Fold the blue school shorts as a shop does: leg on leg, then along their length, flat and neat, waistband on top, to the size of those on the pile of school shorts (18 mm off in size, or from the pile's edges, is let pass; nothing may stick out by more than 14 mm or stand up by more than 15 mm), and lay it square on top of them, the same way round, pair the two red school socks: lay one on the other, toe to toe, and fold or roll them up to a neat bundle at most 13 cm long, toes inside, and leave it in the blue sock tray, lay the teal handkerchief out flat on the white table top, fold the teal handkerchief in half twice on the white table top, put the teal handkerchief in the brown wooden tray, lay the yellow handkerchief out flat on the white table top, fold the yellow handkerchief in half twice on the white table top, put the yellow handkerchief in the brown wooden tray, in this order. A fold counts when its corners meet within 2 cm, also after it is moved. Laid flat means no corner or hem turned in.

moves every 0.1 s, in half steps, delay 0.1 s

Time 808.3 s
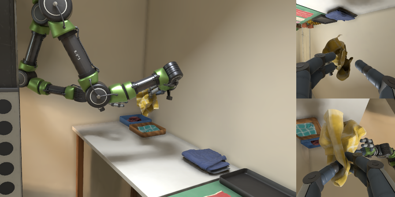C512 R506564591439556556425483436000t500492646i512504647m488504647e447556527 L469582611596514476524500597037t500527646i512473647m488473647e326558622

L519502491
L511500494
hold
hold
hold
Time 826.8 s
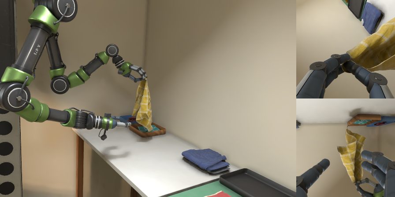C512 R471600574558517579419500559060t500461646i512538647m488538647e381552476 L493547624590531471479592532000t500504644i512500646m488497647e378564620

L497504496476480504500
L498504498476480504500
L498504498477482506500
L498504498477482506500
L497502496479480505500
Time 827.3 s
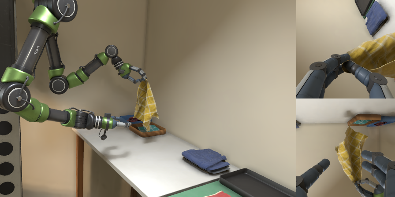C512 R471600574558517579419500559060t500461646i512538647m488538647e381552476 L493548623593530479472595512000t500504644i512500646m488497647e377564619

L497502496479480505500
L497502496479480505500
L498504498477480506500
L498504498477480508500
L498504498477480508500
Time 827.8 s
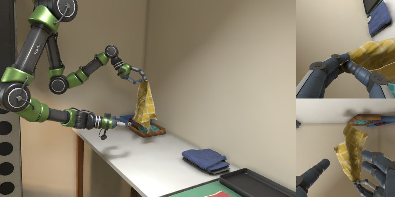C512 R471600574558517579419500559060t500461646i512538647m488538647e381552476 L493549623594531488468594492000t500504644i512500646m488497647e376564619

L498502498481484505500
L498502498486488504500
L498500498492492503500
hold
hold
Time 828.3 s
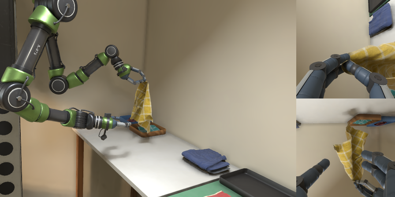C512 R471600574558517579419500559060t500461646i512538647m488538647e381552476 L493550623594534494466591478000t500503644i512499646m488497647e377564619

L498498500
hold
hold
hold
hold
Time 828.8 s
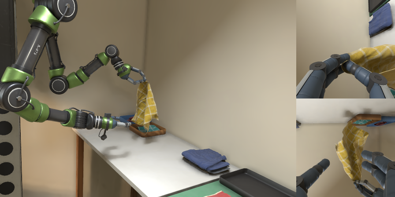C512 R471600574558517579419500559060t500461646i512538647m488538647e381552476 L494550623594534494465591478000t500503644i512499646m488497647e377564619

hold
hold
hold
hold
hold
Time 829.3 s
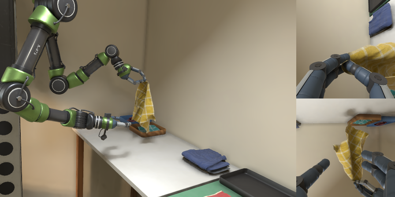C512 R471600574558517579419500559060t500461646i512538647m488538647e381552476 L494550623594534494465591478000t500503644i512499646m488497647e377564619

hold
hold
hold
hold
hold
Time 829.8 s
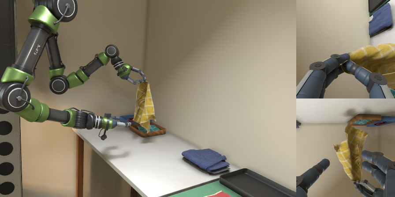C512 R471600574558517579419500559060t500461646i512538647m488538647e381552476 L494550623594534494466591478000t500503644i512499646m488497647e377564619

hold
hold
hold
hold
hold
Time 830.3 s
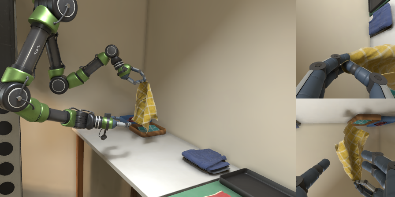C512 R471600574558517579419500559060t500461646i512538647m488538647e381552476 L494550623594534494465591478000t500503644i512499646m488497647e377564619

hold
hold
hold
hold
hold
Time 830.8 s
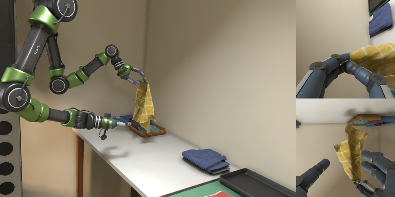C512 R471600574558517579419500559060t500461646i512538647m488538647e381552476 L494550623594534494466591478000t500503644i512499646m488497647e377564619

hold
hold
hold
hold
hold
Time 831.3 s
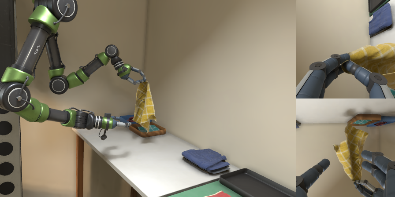C512 R471600574558517579419500559060t500461646i512538647m488538647e381552476 L494550623594534494466591478000t500503644i512499646m488497647e377564619

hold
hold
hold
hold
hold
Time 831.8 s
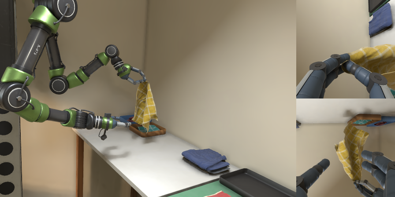C512 R471600574558517579419500559060t500461646i512538647m488538647e381552476 L494550623594534494465591478000t500503644i512499646m488497647e377564619

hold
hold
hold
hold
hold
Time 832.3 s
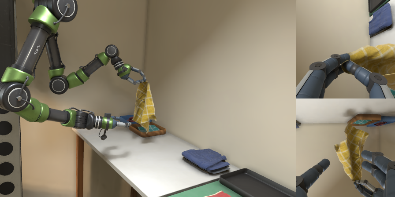C512 R471600574558517579419500559060t500461646i512538647m488538647e381552476 L494550623594534494466591478000t500503644i512499646m488497647e377564619

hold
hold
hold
Rt500501500i500499500m500499500
R499500506502498500500t500509500i500491500m500491500
R502500514502496500500t500503500i500498500m500498500
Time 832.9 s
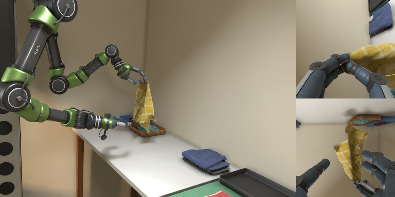C512 R471600574558517579419500559060t500461646i512538647m488538647e381552476 L494550623594534494466591478000t500503644i512499646m488497647e377564619

R504502524502492500500t500511498i500492499m500491499
R505504530504490497500t500505500i500495500m500494500
R505506534504488497500t500505500
R507506535504488497500t500504500i500497500m500496500
R507504535504488497500t500514496i500490497m500490497
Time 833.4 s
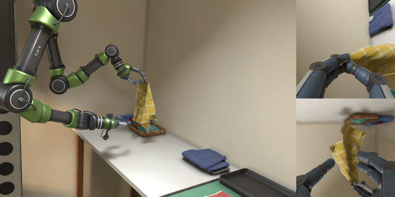C512 R472600579554515583416500555041t500471645i512529646m488528647e382554480 L494550623594534494465591478000t500503644i512499646m488497647e377564619

R506504538504488497500t500500501i500499500m500499500
R505504536504488497500t500496501
R505504536504490499500m500504501
R507504535504490499500
R505504536504488497500
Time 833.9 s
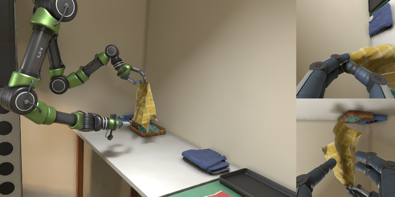C512 R474602587547512588412500547036t500473645i512527646m488526647e384557486 L494550623594534494465591478000t500503644i512499646m488497647e377564619

R507504535504488497500
R505506536504488497500
R507504535504488497500
R505506536504488497500
R507504535504488497500
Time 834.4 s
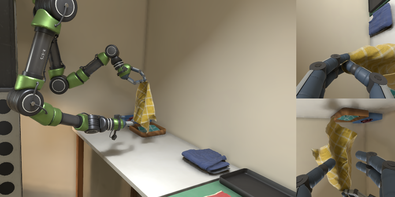C512 R476603595539509592408499540038t500472645i512527646m488527646e388560492 L494550623594534494465591478000t500503644i512499646m488497647e377564619

R505506534504488499500
R505504530504490499500
R503502522504492499500
R502500514
hold
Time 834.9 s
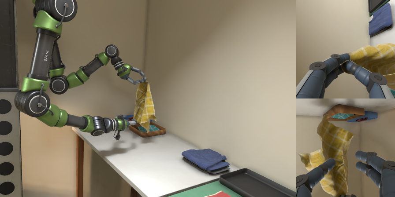C512 R477604602532505595405499532038t500472645i512527646m488527646e392562497 L494550623594534494465591478000t500503644i512499646m488497647e377564619

hold
hold
hold
hold
hold
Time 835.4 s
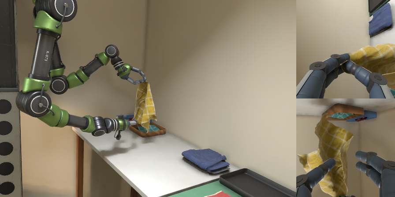C512 R477604603531505595405499531038t500472645i512527646m488527646e392562498 L494550623594534494466591478000t500503644i512499646m488497647e377564619

R500498502t500503500i500497500m500497500
R503498506t500505499i500496499m500496499
R508496513t500502500i500497500m500498500
R511496519t500505499i500496499m500496499
R513498522t500499501i500501501m500501501
R512498523i500501501m500501501
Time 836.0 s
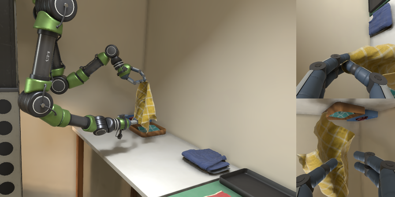C512 R479603605531505595405499531029t500477645i512523646m488523646e393563500 L494550623594534494466591478000t500503644i512499646m488497647e377564619

R512498523
R510498523t500499500
R508498525
R506498525
R505498519
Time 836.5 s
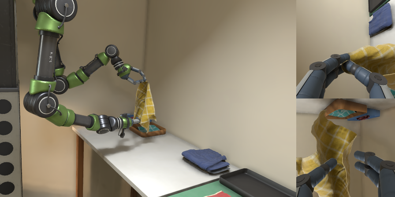C512 R482603611531505595405499531033t500475646i512524647m488524647e397564503 L494550623594534494466591478000t500503644i512499646m488497647e377564619

R504498516
hold
hold
R498500500
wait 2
R501498506t500505500i500494500m500494500
R504498512
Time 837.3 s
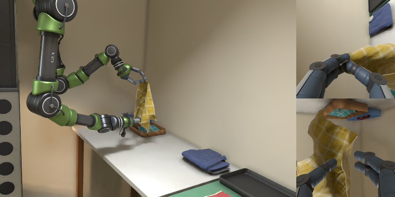C512 R483603613531505595405499531033t500475645i512524647m488524647e399564505 L493550623594534494466591478000t500503644i512499646m488497647e377564619

R506498511t500505500i500494500m500494500
R503500508t500505500i500494500m500494500
Rt500505500i500494500m500494500
Rt500505500i500494500m500494500
Rt500505500i500494500m500494500
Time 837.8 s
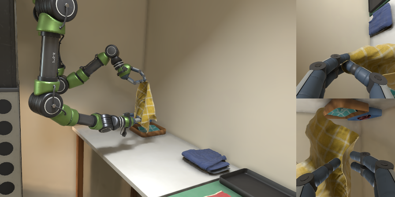C512 R484604615531505595405499531016t500483645i512516647m488516647e400564507 L494550623594534494465591478000t500503644i512499646m488497647e377564619

R498498498t500505500i500494500m500494500
Rt500505500i500494499m500494499
Rt500505500i500494499m500494499
Rt500505500i500494500m500494500
Rt500505500i500495500m500495500
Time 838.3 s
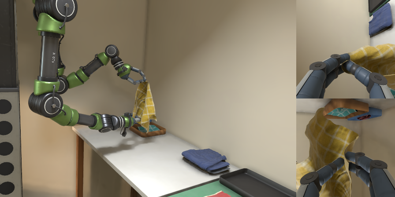C512 R484603615531505595405499531000t500490646i512507647m488507647e400564507 L494550623594534494466591478000t500503644i512499646m488497647e377564619

Rt500506500i500494500m500495500
Rt500505499m500495499
Rt500512494i500490495m500490495
Rt500521489i500483491m500483492
Rt500527484i500478488m500479489
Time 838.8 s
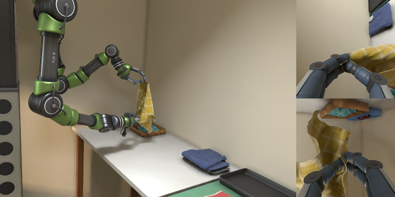C512 R484603615531505595405499531000t500492647i512505648m488503647e400564507 L494550623594534494466591478000t500503644i512499646m488497647e377564619

Rt500526485
hold
Rt500525485
hold
hold
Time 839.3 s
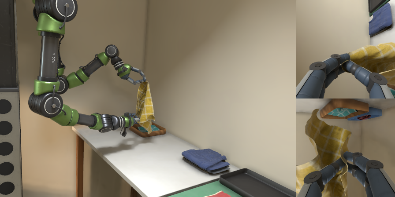C512 R484603615531505595405499531000t500493646i512505648m488501647e400564507 L494550623594534494466591478000t500503644i512499646m488497647e377564619

hold
hold
hold
hold
hold
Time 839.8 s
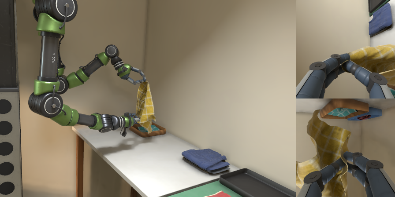C512 R484603615531505595405499531000t500493646i512505648m488501647e400564507 L494550623594534494466591478000t500503644i512499646m488497647e377564619

hold
hold
hold
hold
hold
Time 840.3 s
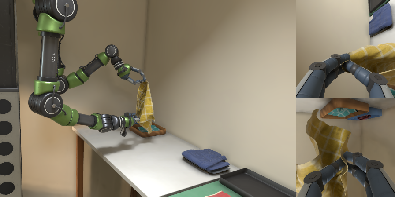C512 R484603615531505595405499531000t500493646i512505648m488501647e400564507 L494550623594534494466591478000t500503644i512499646m488497647e377564619

hold
hold
hold
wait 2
B499498501
B493492505
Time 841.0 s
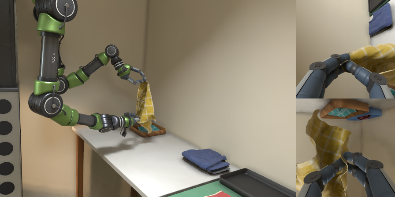C512 R484603615531505595405499531000t500493646i512505648m488501647e400564507 L494550623594534494466591478000t500503644i512499646m488497647e377564619

B484481510
B475469516
B468460521
B463453525
B461450527
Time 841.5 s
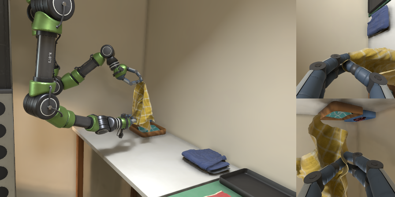C512 R478604607527505596404499527000t500493646i512505648m488501647e399564494 L487550615594534498467591476000t500503644i512499646m488497647e371564605

B462450527
B464455525
B469461521
B476470517
B484480511
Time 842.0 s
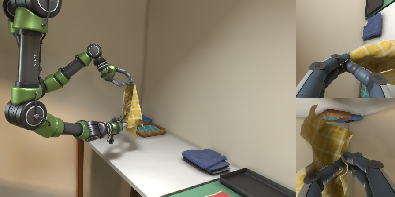C512 R467603585518504598402499518000t500493646i512505648m488501647e398564467 L475550594594534507469591474000t500503644i512499646m488497647e361564575

hold
hold
hold
hold
hold
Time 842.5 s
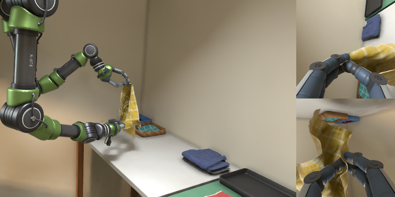C512 R464604582516505599401499517000t500493646i512505648m488501647e399564462 L473550591594534509469591473000t500503644i512499646m488497647e359564569

hold
hold
hold
hold
hold
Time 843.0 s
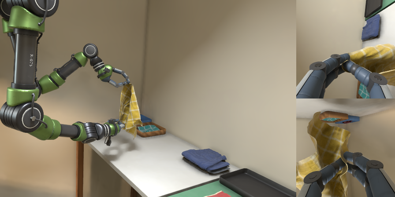C512 R464603581516505599401499517000t500493646i512505648m488501647e399564461 L473550590594534508469591473000t500503644i512499646m488497647e359564569

hold
hold
hold
hold
hold
